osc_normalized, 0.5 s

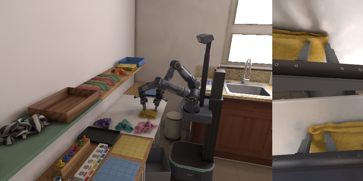R 430 54 761, 17 1 -98, -5 100 0, 34. L 550 61 762, -17 -1 -98, 6 -100 0, 36. Base. Camera 70 2009 1670, 27 -90 -33, -96 -29 1

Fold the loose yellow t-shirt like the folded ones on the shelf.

[0.000, 0.001, -0.006, 0.006, -0.003, 0.002, 0.71, 0.000, -0.002, -0.001, 0.004, -0.002, 0.001, 0.71, 0.000, 0.000, 0.000]
